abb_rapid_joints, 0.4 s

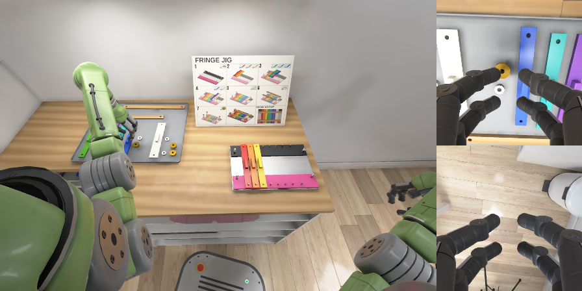R joints 40 -6 85 36 112 157 47, 422 -484 94, 0 0 -100, 91 42 0, 18, tips 18 -17 147, 18 17 146, -18 17 146, -18 -17 146. L joints 36 10 75 27 59 -146 -54, 480 488 87, 0 -1 -100, -24 97 -1, 19, tips 18 17 147, 18 -17 147, -18 -17 147, -18 17 147. Torso joints 621. Base. Camera 104 17 659, 58 14 -81, 24 -97 0
T_ROB_R: MoveAbsJ [40.0,-5.5,85.1,36.5,112.0,157.0,47.0], vmax, fine, tool0;
T_ROB_R: g_MoveTo 18.1;
T_ROB_R: Set_thumb [18.4,-17.1,146.6];
T_ROB_R: Set_index [18.4,17.0,146.3];
T_ROB_R: Set_middle [-18.4,17.0,146.3];
T_ROB_R: Set_ring [-18.4,-17.0,146.4];
T_ROB_L: MoveAbsJ [36.3,9.5,75.2,26.7,59.5,-146.4,-53.6], vmax, fine, tool0;
T_ROB_L: g_MoveTo 18.6;
T_ROB_L: Set_thumb [18.5,17.2,146.6];
T_ROB_L: Set_index [18.4,-17.4,146.7];
T_ROB_L: Set_middle [-18.4,-17.5,146.6];
T_ROB_L: Set_ring [-18.4,16.9,146.6];
Set_torso [621.0];
Set_base [0.0,0.0,0.0];

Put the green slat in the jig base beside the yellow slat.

T_ROB_R: MoveAbsJ [40.0,-5.5,85.5,36.1,111.7,157.2,46.7], vmax, fine, tool0;
T_ROB_R: g_MoveTo 18.2;
T_ROB_R: Set_index [18.4,17.3,146.4];
T_ROB_R: Set_middle [-18.4,17.3,146.4];
T_ROB_R: Set_ring [-18.4,-17.3,146.5];
T_ROB_L: MoveAbsJ [46.3,34.8,48.0,24.2,50.8,-135.8,-72.3], vmax, fine, tool0;
T_ROB_L: g_MoveTo 18.4;
T_ROB_L: Set_thumb [18.5,16.7,145.9];
T_ROB_L: Set_index [18.4,-17.1,146.8];
T_ROB_L: Set_middle [-18.4,-17.2,146.8];
T_ROB_L: Set_ring [-18.4,16.7,145.9];
Set_torso [619.7];
Set_base [-0.1,0.0,0.0];
